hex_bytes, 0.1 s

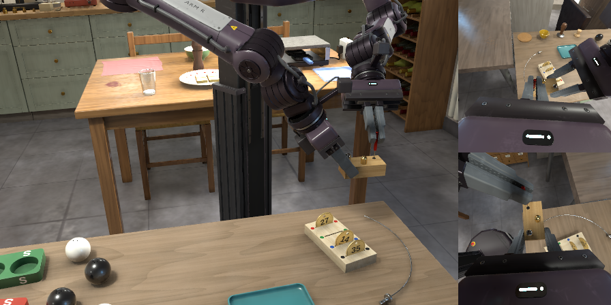R 214 410 781, 60 80 6, 9 0 -100, 40. L 271 357 796, -6 59 -81, -100 0 7, 5. Camera 1331, -2 43 90, 100 4 0

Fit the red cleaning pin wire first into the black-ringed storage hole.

800800800800800800BAF7F2803804800800800F3A
